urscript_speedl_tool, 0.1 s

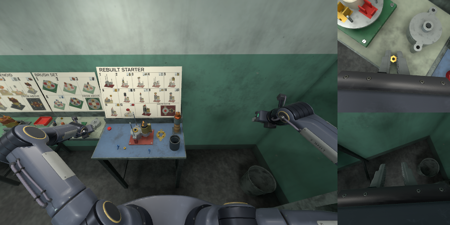R 474 491 429, 15 82 56, 97 0 -26, 33. L -581 732 526, -29 82 49, 86 0 51, 12. Base. Head 0 45. Camera 749, 0 71 71, 100 0 0

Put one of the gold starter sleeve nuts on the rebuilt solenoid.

speedl(in_tool([0.000, 0.000, 0.000, 0.00, 0.00, 0.00]), a=5) # right
rq_move(177) # right
speedl(in_tool([0.060, 0.004, -0.094, 0.00, 0.00, 0.00]), a=5) # left
rq_move(255) # left
set_base([0.000, 0.000, 0.00])
set_head([0.00, 0.00])
